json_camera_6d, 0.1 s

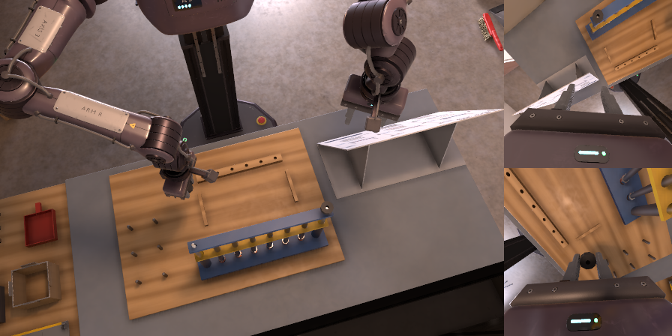R -169 51 1095, 4 39 92, -22 90 -37, 29. L 233 -96 883, 3 39 92, -94 -30 16, 50. Base. Camera 1216, -3 -39 -92
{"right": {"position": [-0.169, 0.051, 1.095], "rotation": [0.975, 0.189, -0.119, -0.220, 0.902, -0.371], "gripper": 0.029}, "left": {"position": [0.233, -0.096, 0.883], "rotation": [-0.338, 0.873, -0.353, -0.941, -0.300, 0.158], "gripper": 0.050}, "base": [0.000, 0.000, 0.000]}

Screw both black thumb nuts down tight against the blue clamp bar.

{"right": {"position": [-0.159, 0.079, 1.040], "rotation": [0.999, -0.035, -0.025, 0.022, 0.922, -0.387], "gripper": 0.000}, "left": {"position": [0.227, -0.077, 0.888], "rotation": [0.074, 0.919, -0.387, -0.997, 0.080, 0.000], "gripper": 0.050}, "base": [0.000, 0.000, 0.000]}
